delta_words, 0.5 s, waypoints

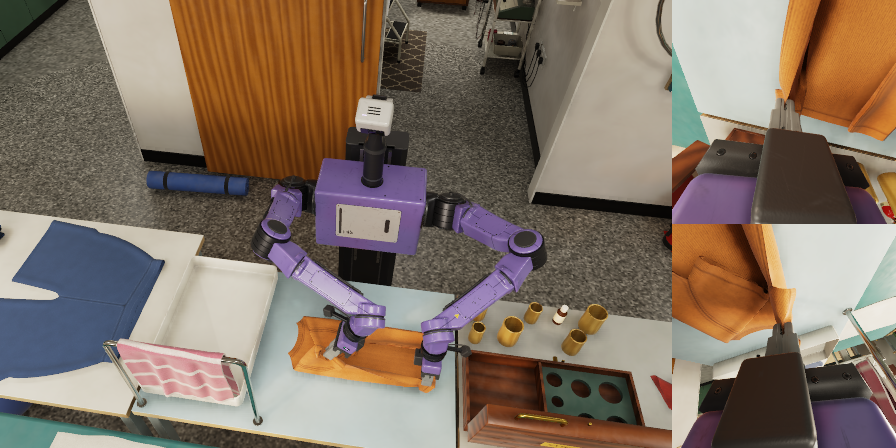R -2 1315 718, -50 87 -3, -20 -15 -97, 4. L 273 1363 661, -1 99 -16, 18 16 97, 2. Base. Camera 2215, 1 73 68, 100 -1 0

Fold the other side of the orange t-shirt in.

R right 7 down 18 away 44 tipnear 16 cw 9 tipright 2 open 1 L right 5 down 6 away 22 tipnear 15 tipleft 3 open 1 B500500500
